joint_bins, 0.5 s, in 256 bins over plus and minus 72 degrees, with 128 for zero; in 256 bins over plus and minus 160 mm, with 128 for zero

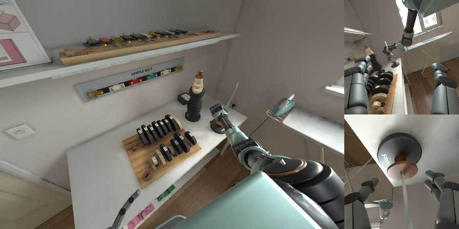R joints 24 36 59 -1 -70 -17, 535 -671 115, 15 -58 -80, 99 14 9, 100, tips 0 -59 145, 12 58 147, -12 58 146. L joints -50 6 138 -82 77 154, 196 17 309, 15 -99 5, -90 -16 -40, 126, tips 0 75 145, 12 -74 147, -12 -74 147. Torso joints 797. Base. Head -26 43. Camera 126 -38 784, 66 -32 -68, -44 -90 0

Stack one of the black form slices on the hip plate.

118 130 157 131 107 133 203 128 128 128 128 128 128 128 128 128 128 128 128 128 128 128 255 128 128 128 128 128 128 128 128 128 128 128 128 128 128 128
